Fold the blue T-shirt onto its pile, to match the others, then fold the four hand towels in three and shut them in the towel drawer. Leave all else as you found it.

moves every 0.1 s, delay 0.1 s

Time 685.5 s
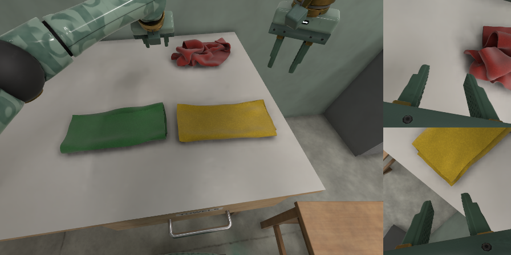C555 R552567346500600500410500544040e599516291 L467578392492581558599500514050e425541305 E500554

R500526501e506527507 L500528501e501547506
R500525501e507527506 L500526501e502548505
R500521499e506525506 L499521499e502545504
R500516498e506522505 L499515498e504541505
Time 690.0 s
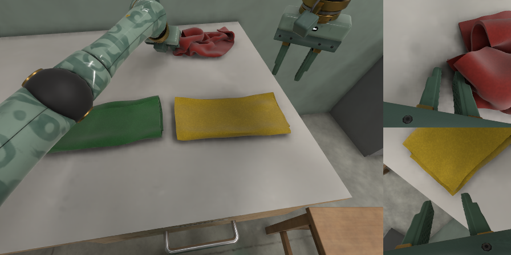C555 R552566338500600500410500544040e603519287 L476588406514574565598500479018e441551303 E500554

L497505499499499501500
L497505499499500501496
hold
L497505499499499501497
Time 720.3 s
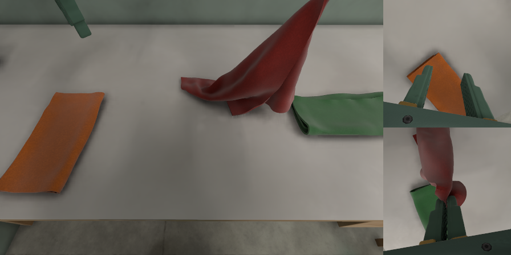C555 R554523331500597525499475597004e605501277 L442541338500599511563508423041e392515288 E500554

hold
hold
hold
hold
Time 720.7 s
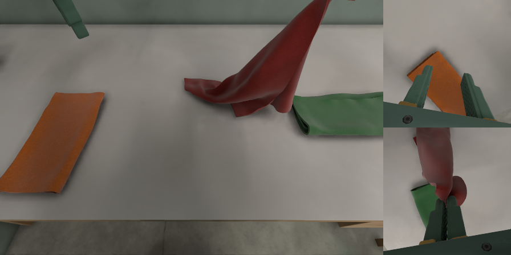C555 R554523330500597524500476597004e605501277 L441541338500600510562508422041e391515288 E500554

hold
hold
hold
hold
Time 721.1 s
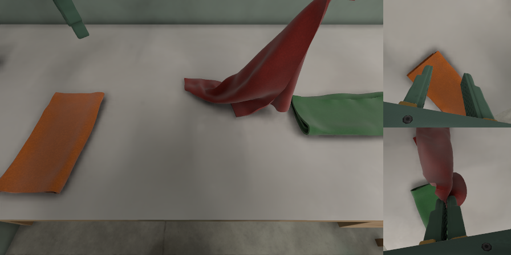C555 R554523330500597524500476597004e605501277 L441541338500600510562508422041e392515288 E500554

hold
hold
hold
hold
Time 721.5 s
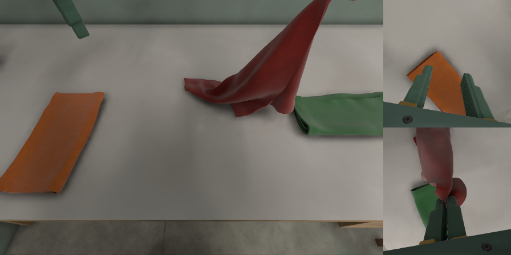C555 R554523330500597524500476597004e605501277 L441541338500600510562508422041e392515288 E500554

hold
hold
hold
hold
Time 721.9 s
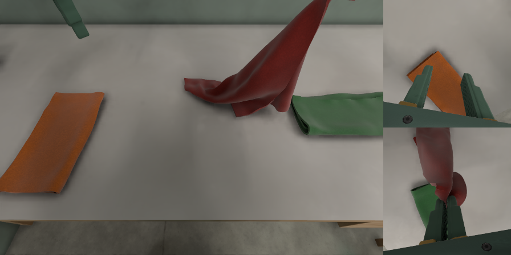C555 R554523330500597524500476597004e605501277 L441541338500600510562508422041e392515288 E500554

hold
hold
hold
hold
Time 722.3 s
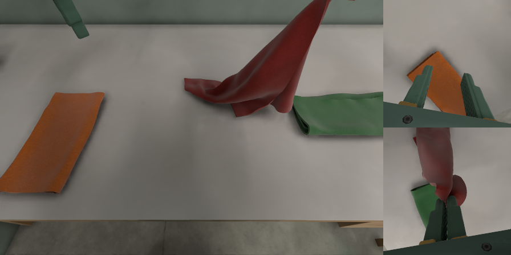C555 R554523330500597524500476597004e605501277 L441541338500600510562508422041e392515288 E500554

hold
hold
hold
hold
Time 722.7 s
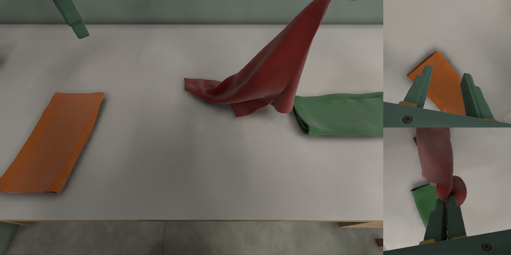C555 R554523330500597524500476597004e605501277 L441541338500600510562508422041e392515288 E500554

hold
hold
hold
L508502498500501500496e503496501
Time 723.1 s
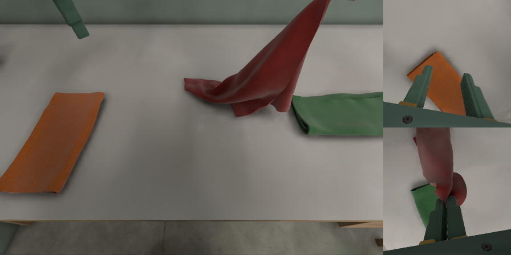C555 R554523330500597524500476597004e605501277 L441541338500600510562508422041e392515288 E500554

L517506496499503500500e507494503
L526510495499505500500
L533513494499507500500
L537515493498508500500
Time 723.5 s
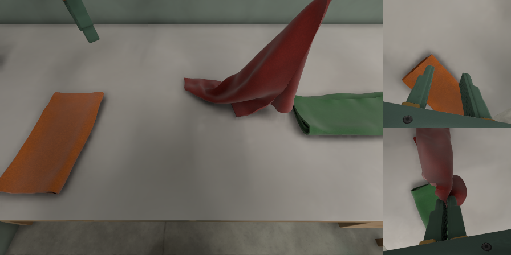C555 R554523330500597524500476597004e605501277 L448543336500600509559507419037e394513289 E500554

L538515492498507501500
L537515492498507500500
L537515492498507500500
L536515493498507500500e526511513
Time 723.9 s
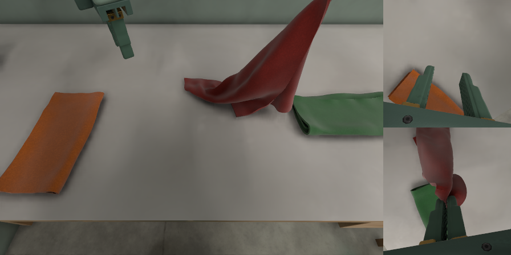C555 R554523330500597524500476597004e605501277 L464550333500600506549505413037e404515295 E500554

L537515493498508500500
L537515493498508500500
L537515494498507500500
L537515494499507500500
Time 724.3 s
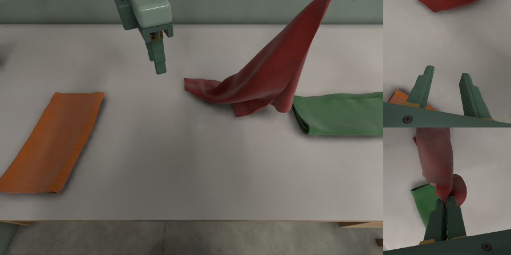C555 R554523330500597524500476597004e605501277 L480557331500600502539502408037e416520300 E500554

L536516495499507500500
L536515496499506500500
L536516496500504499500e534515505
L537516497500503499500e532517502
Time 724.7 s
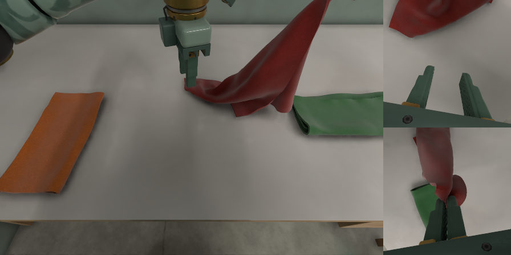C555 R554523330500597524500476597004e605501277 L496564329499600500530500405037e430524303 E500554

L536516498500503499500
L536516499501503500500
L537517499501503500500
L537517499501503499500
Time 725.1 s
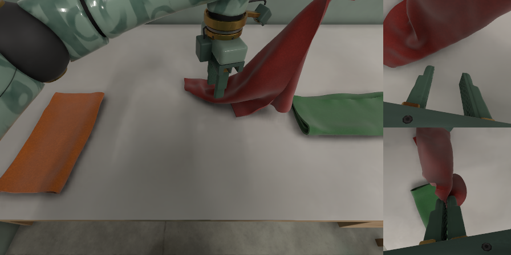C555 R554523330500597524500476597004e605501277 L511571328500600499525499403037e445530304 E500554

L535516499501503499500
L528513499
L520509499501502500500
L511504500
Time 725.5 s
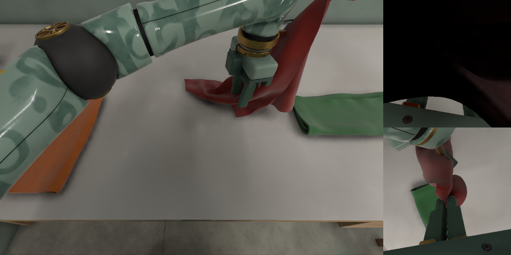C555 R554523330500597524500476597004e605501277 L526578328500600500521500402037e460534300 E500554

hold
hold
hold
hold
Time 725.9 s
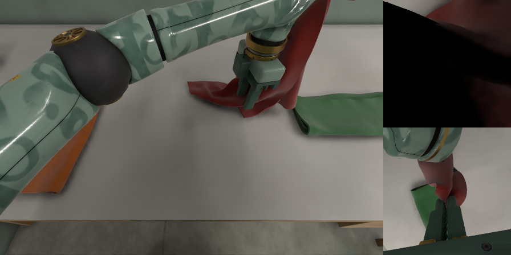C555 R554523330500597524500476597004e605501277 L529579328500600500520500402037e463535299 E500554

hold
hold
hold
hold
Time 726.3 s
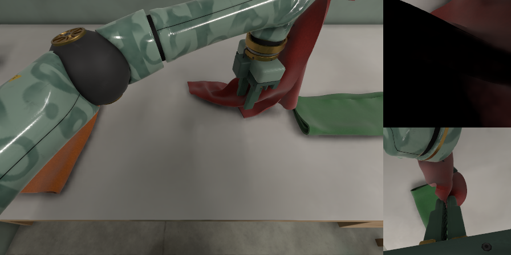C555 R554523330500597524500476597004e605501277 L529579328500600500520500402037e463535299 E500554

hold
hold
hold
hold
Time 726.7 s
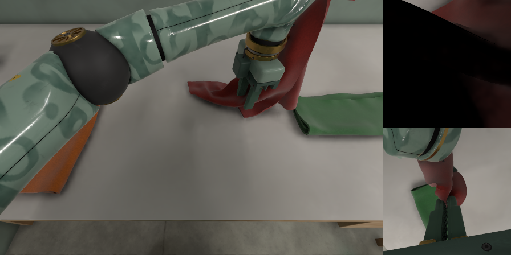C555 R554523330500597524500476597004e605501277 L529579328500600500520500402037e463535299 E500554

hold
hold
hold
hold
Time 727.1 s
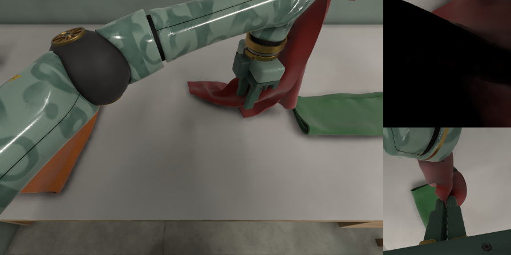C555 R554523330500597524500476597004e605501277 L529579328500600500520500402037e463535299 E500554

hold
hold
hold
hold
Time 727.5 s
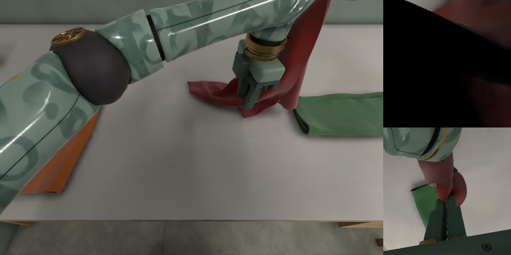C555 R554523330500597524500476597004e605501277 L529579328500600500520500402037e463535299 E500554

hold
hold
hold
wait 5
R500500503501500500500 L503500495
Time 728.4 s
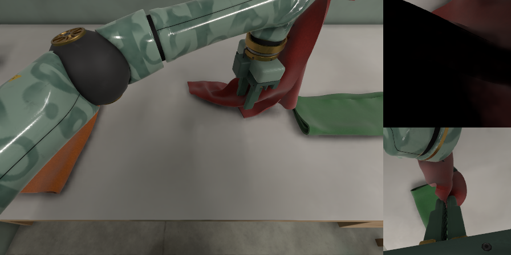C555 R554523330500597524500476597004e605501277 L529579328500600500520500402037e463535299 E500554

R500500507 L507501490500499500500
R500501511 L512501484500498500500
R500501515501501500500 L515501479500498500500
R500501517502500500500 L514502480500498500500
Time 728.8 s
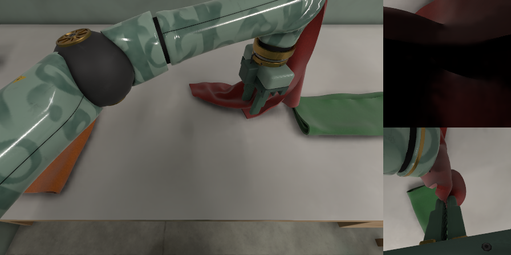C555 R554524334500597525500475597004e604501278 L533580323500600500522500402037e464535299 E500554

R499501517502500500500 L511504484500498500500
R500504518502500500500 L506508491
R500506519503500500500 L501513497499499499500
R500506516 L500514500
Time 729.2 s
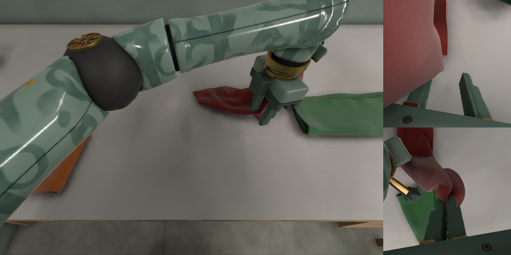C555 R554525342500596527500473596004e601502281 L536583318500600500524500403037e467535298 E500554

R499503511503501500500 L499511500500500500500
R500501505 L500505499
L500501499
R500499500
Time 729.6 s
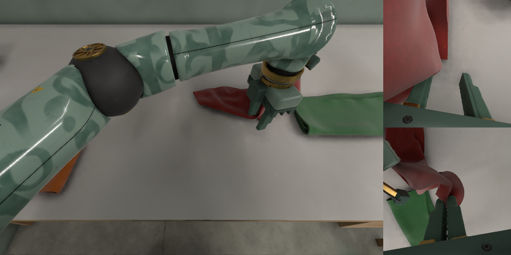C555 R554527346500595530500470595004e600504283 L536587318500600500525500403037e467539298 E500554

hold
hold
hold
hold
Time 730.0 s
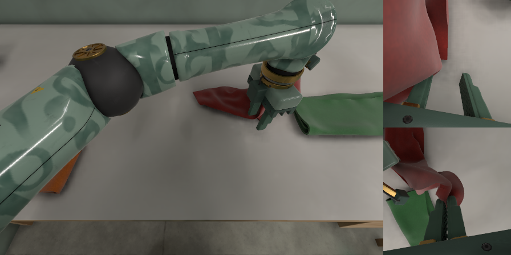C555 R554527347500595530500470595004e600504283 L536587318500600500525500403037e467539298 E500554

hold
hold
L496493504
L491486508
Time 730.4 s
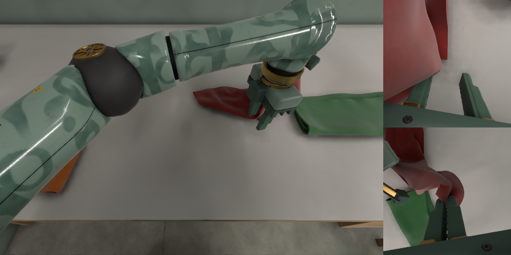C555 R554527347500595530500470595004e600504283 L536587318500600500524500403037e467539298 E500554

L486479508
L482476503500501500500
L477476496
L472477491500501500500
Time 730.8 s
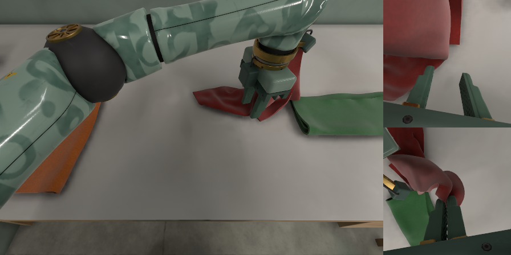C555 R554527347500595530500470595004e600504283 L530578320500600500524500403037e462534300 E500554

L467479488500502500500
L464480487e463489507
R500499499500500500500 L463482487499502501500
L462484487499502501500
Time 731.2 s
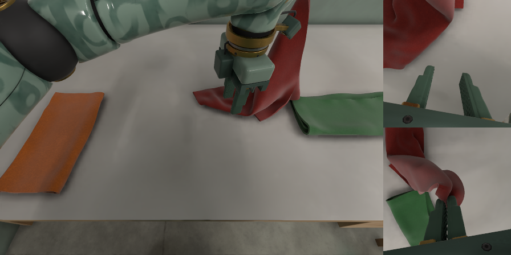C555 R554527347500595530500470595004e600504283 L515569316501600501522500402037e447528303 E500554

L463487487499502501500
R499499499 L463489488499503501500
L463490490499503501500
L463491491500503501500e465496495
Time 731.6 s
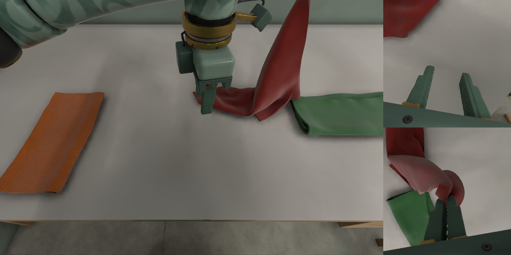C555 R554527347500596530500470596004e600504283 L500564311501600500518500402037e430523303 E500554

L462492491500503501500e465499494
L461492491499503500500
L461493492499503501500
L463493492499503501500
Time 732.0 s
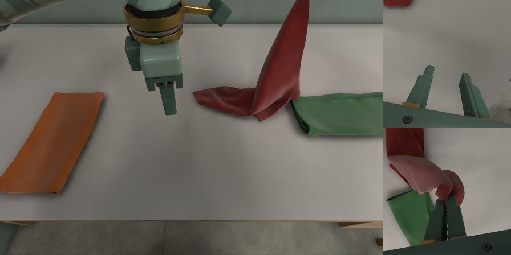C555 R554527346500596530500470596004e600504283 L483560307501600500514500401037e414522300 E500554

L470494493500503501500
L478495495
L488497497
hold
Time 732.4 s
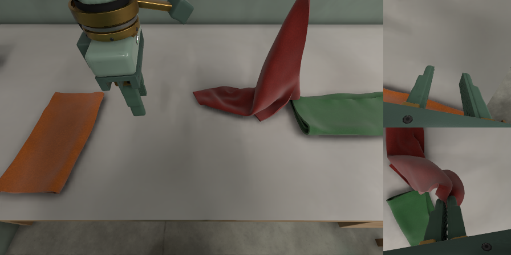C555 R554527346500596530500470596004e600504283 L472558305500600501511500401037e402520295 E500554

hold
hold
R498499504501500500500
R496500511502500500500
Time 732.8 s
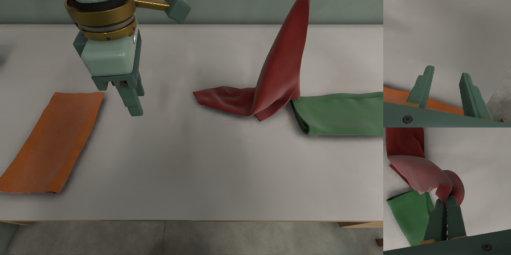C555 R554527347500596530500470596004e600504283 L471558305500600500511500401037e402520295 E500554

R494501518504500500500
R493501523505500500500
R492501524505500500500
R492501525505500500500
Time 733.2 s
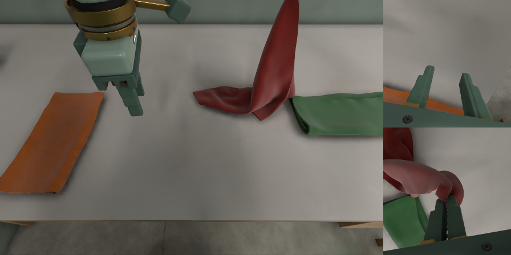C555 R551527355500594534500466594004e596504286 L471558305500600500511500401037e402520295 E500554

R492502525506500501500
R492503525507500501500
R493504524507500500500
R493506524507500500500
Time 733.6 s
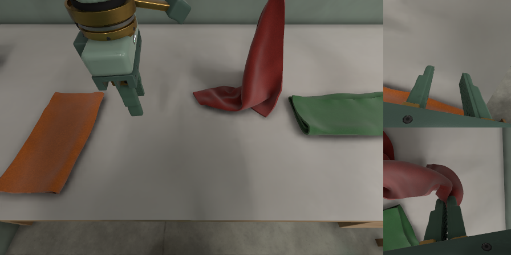C555 R548529366500591541500459591004e590506291 L471558305500600500511500401037e402520295 E500554

R492507524508500500500
R493508523508500500500
R494506518506500500500
R496504513505500500500
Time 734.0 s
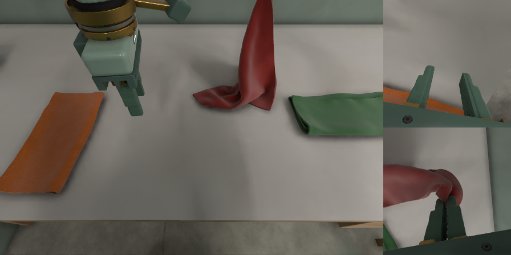C555 R545532376500587549500451587004e586510294 L471558305500600500511500401037e402520295 E500554

R497501506
R499500502
hold
R500499499
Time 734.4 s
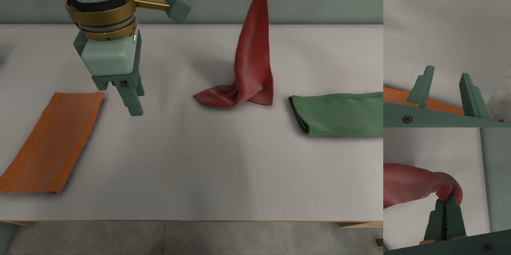C555 R544533379500585552500448585004e584512296 L471558305500600500511500401037e402520295 E500554

hold
hold
hold
hold
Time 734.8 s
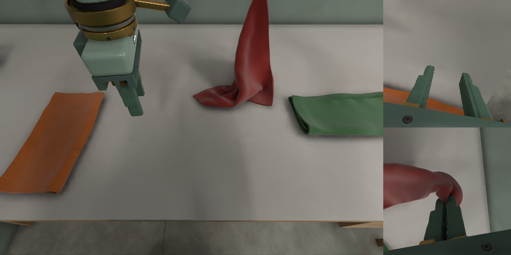C555 R544533379500585552500448585004e584512296 L471558305500600500511500401037e402520295 E500554

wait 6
R499499499
R497499499 B500498500
R495499500 B500495500
R494499500 B500493500
R491499500 B500492499
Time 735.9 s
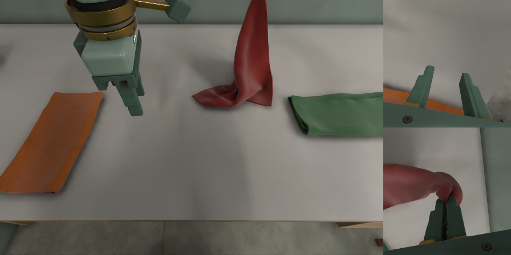C555 R543533379500585552500448585004e583512296 L471558305500600500511500401037e402520295 E500554

R488499499 B500490499
R487499499 B499488500
R487499500 B499486500
R485498500 B500486499
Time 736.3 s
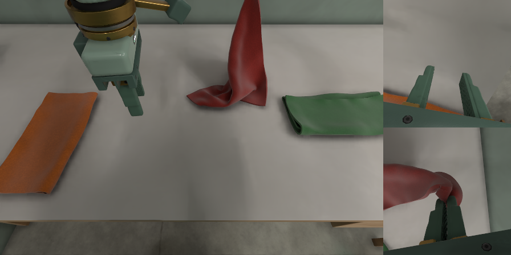C555 R538533379500585552500448585004e580511297 L471558305500600500511500401037e402520295 E500554

R484499500 B500485499
R483500500 B499484499
R483499499 B499484499
R483498499 B500484499
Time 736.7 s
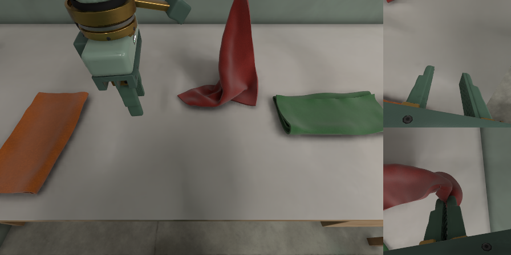C555 R532533379500585552500448585004e575511298 L471558305500600500511500401037e402520295 E500554

R483499500 B500484499
R484500500 B500485499
R485499499501499500500 B500486499
R486498500 B499487499
